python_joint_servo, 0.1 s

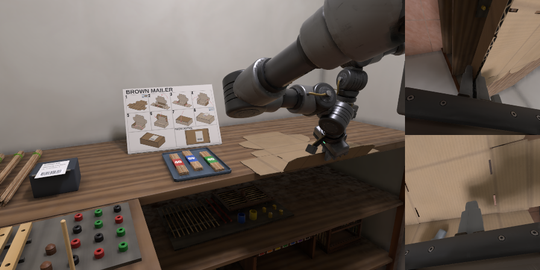R joints 87 31 -103 105 -69 -16 -14, 529 -192 86, 19 7 -98, -6 -100 -8, 0. L joints 65 9 -98 106 -44 -53 57, 461 -83 41, 45 -46 -77, 84 -7 53, 3. Torso joints 765. Base. Camera -121 651 362, 88 -40 -26, -43 -90 -4
right.servo_j([1.515, 0.538, -1.805, 1.837, -1.205, -0.281, -0.239])
right.gripper.move(0.000)
left.servo_j([1.133, 0.162, -1.718, 1.842, -0.761, -0.920, 1.001])
left.gripper.move(0.003)
torso.move(0.765)
base.move(0.000, 0.000, 0.000)

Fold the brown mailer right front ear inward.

right.servo_j([1.518, 0.714, -1.798, 2.012, -1.179, -0.313, -0.254])
left.servo_j([1.126, 0.161, -1.720, 1.817, -0.734, -0.911, 0.987])
left.gripper.move(0.000)
torso.move(0.766)
